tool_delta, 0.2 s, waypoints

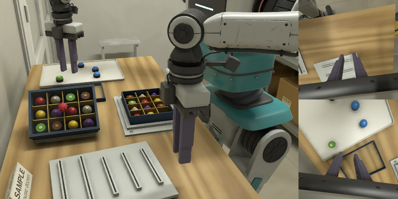R -292 400 1057, 1 100 0, 92 -1 -40, 37. L 68 388 532, 0 100 0, 22 0 -97, 28. Base. Camera 475, 0 45 90, 100 0 0

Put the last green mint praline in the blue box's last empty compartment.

R514453508501501510500 L500500500500500500500 B500500500
